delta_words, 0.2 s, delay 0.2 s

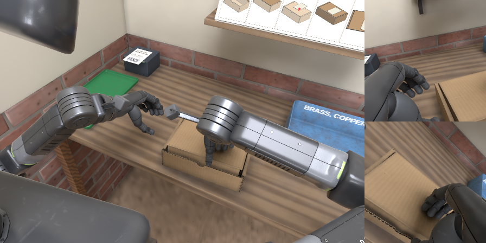R 101 511 438, -2 100 -5, 34 5 94, 48, tips 15 15 124, 21 80 125, 4 76 125, -12 79 121, -28 81 109. L -55 477 518, 56 83 7, -29 27 -92, 49, tips 15 -14 125, 21 -79 126, 4 -79 125, -13 -79 122, -28 -81 109. Base. Camera 614, 3 68 74, 100 -4 0

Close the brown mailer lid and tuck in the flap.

R left 1 down 8 near 5 tipnear 2 tipleft 1 open 1t500499501i500499500m500503501r500500500l500500500 L left 11 up 11 away 7 tipaway 6 cw 9 tipleft 14 open 1t500501500i500500500m500499501r500500500l500500500 B500500500
